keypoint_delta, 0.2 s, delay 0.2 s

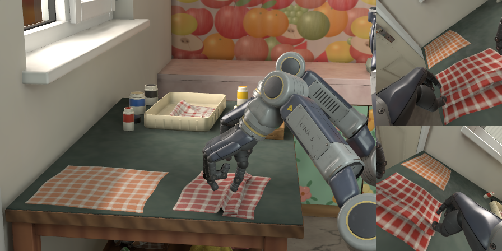R 112 443 1374, -2 99 -13, -98 0 19, 11, tips 15 29 125, 15 65 126, 6 44 74, -10 40 66, -21 39 59. L 73 442 1179, 3 99 12, 99 -1 -17, 12, tips 15 -28 124, 15 -66 125, 6 -43 74, -10 -40 66, -21 -39 60. Base. Camera 1278, 0 26 97, 100 0 0

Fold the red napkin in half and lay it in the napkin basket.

R506509498500499499501500502t500500500i500500500m500500500r500500500l499500500 L498508503506500498497500501t500500500i500501500m500500500r500500499l499500500 B500500500
